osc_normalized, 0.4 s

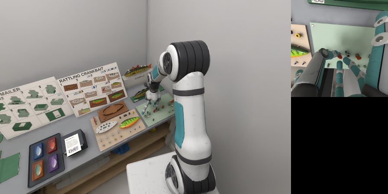R 560 -26 74, 1 0 -100, -56 -83 0, 20, tips 0 -18 147, 112 -36 129, 11 15 147, -10 15 147, -112 -36 130. Base. Camera 18 168 814, 63 -16 -76, -25 -97 0

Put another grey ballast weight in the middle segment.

[-0.487, 0.108, -0.142, 0.000, 0.012, 0.414, 0.74, 0.000, 0.000, 0.000, 0.000, 0.000, 0.000, 0.000, 0.000, 0.000, 0.000, 0.000, 0.000, 0.000, 0.000, 0.000, 0.000, 0.000, 0.000]
